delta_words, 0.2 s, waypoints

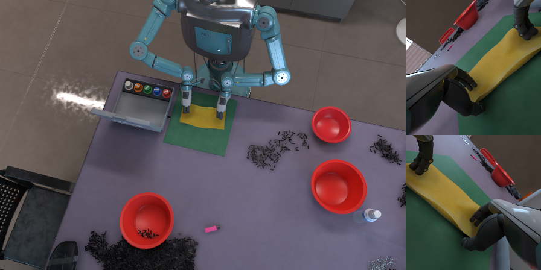R -170 1779 755, -1 100 -1, -19 -1 -98, 44, tips 15 17 124, 21 76 125, 4 76 125. L 16 1779 718, 0 100 -2, 20 2 98, 44, tips 15 -18 124, 21 -76 125, 4 -76 125. Base. Camera 1800, -5 95 31, 100 5 0

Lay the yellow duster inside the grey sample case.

R down 3 away 1 tipaway 0 close 6t500505500i500495500m500495500 L right 1 down 3 tipaway 0 close 6t500495500i500505500m500505500
